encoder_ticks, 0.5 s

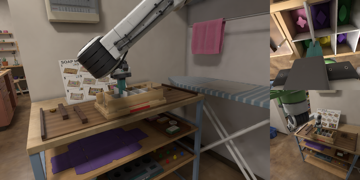R joints -70 52 88 103 -52 -100 -30, 733 72 947, 0 0 -100, 1 -100 0, 3. Torso joints 568. Base. Camera 25 407 1162, 83 -49 -26, -51 -86 -5
1248,2635,3053,3224,1451,914,1710,3,568,0,0,2048

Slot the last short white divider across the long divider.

1247,2632,3056,3218,1456,920,1714,0,568,0,0,2048
